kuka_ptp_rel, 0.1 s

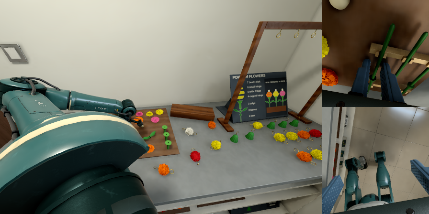R joints 144 35 -112 97 -47 97 -123, 388 -150 375, 0 0 -100, 0 -100 0, 110. L joints 74 114 -102 119 -106 87 -19, 139 549 24, -37 19 -91, -47 -88 1, 18. Torso joints 347. Base. Head 55 32. Camera 81 74 496, 49 69 -54, 82 -58 0

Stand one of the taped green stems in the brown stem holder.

R: PTP_REL {A1 0.02, A2 0.07, A3 0.00, A4 0.08, A5 -0.01, A6 -0.02, A7 0.01}
L: PTP_REL {A1 -0.01, A2 0.03, A3 0.01, A4 0.06, A5 -0.02, A6 -0.01, A7 0.04}
L: GRIP(11.1)
SET_base({forward -0.2, left -0.4, turn_left 0.00})
